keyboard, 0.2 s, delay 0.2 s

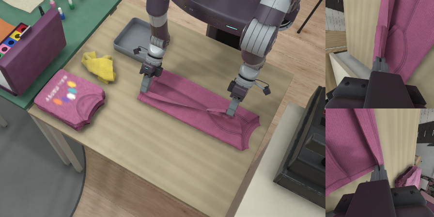R -78 1257 781, -30 80 -52, -40 -60 -69, 4. L 262 1208 646, -29 81 -50, 40 58 71, 4. Base. Camera 1300, 0 88 48, 100 0 0

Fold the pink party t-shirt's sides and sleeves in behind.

R> d2 f4 w3 k2 j1 x1 L> f13 i1 l1
